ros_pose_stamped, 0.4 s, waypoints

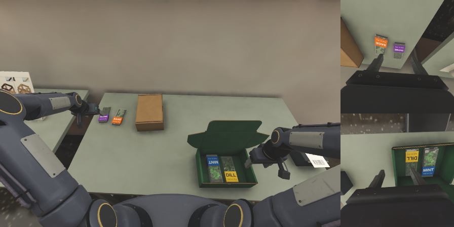R 294 -373 949, 0 0 -100, -2 100 0, 72. L 575 424 948, 42 4 -91, -10 99 -1, 78. Base. Head 0 50. Camera 50 1 1588, 64 0 -77, 0 -100 0
right_pose: {position: {x: 0.2935, y: -0.3733, z: 0.9489}, orientation: {x: -0.009, y: 1.000, z: 0.000, w: 0.002}}
right_gripper: {position: 0.0716}
left_pose: {position: {x: 0.5745, y: 0.4240, z: 0.9483}, orientation: {x: -0.050, y: 0.975, z: 0.008, w: 0.217}}
left_gripper: {position: 0.0776}
base: {forward: 0.0000, left: 0.0000, turn_left: 0.000}
head: {pan: 0.002, tilt: 0.872}

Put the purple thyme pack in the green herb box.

right_pose: {position: {x: 0.2933, y: -0.3736, z: 0.9487}, orientation: {x: -0.009, y: 1.000, z: 0.000, w: 0.002}}
left_pose: {position: {x: 0.6443, y: 0.4400, z: 0.9057}, orientation: {x: -0.046, y: 0.975, z: 0.007, w: 0.217}}
base: {forward: 0.0001, left: 0.0001, turn_left: 0.000}
